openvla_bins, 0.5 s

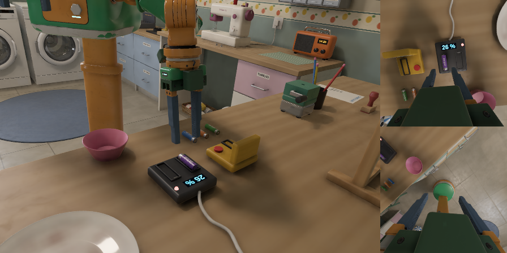R -345 -258 547, -8 89 45, -99 -12 6, 80. L -8 16 538, 3 94 35, -81 23 -55, 40. Camera 350, 8 -89 -45

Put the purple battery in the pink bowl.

128 128 128 128 128 128 255 127 145 129 130 127 128 127
